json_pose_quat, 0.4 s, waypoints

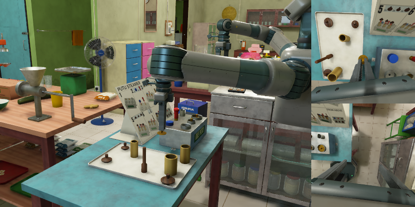R 505 -352 320, 0 0 -100, 0 -100 0, 128. L 553 256 127, 0 0 -100, 28 -96 0, 10. Base. Camera -25 1260 550, 50 -82 -26, -85 -53 2
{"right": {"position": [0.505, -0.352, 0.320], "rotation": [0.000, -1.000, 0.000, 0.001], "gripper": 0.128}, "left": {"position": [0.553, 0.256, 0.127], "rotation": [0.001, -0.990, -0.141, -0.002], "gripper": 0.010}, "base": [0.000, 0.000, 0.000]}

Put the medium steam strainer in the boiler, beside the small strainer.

{"right": {"position": [0.506, -0.353, 0.320], "rotation": [0.000, -1.000, 0.000, 0.000]}, "left": {"position": [0.511, 0.158, 0.168], "rotation": [0.002, -0.995, -0.103, -0.001], "gripper": 0.008}}
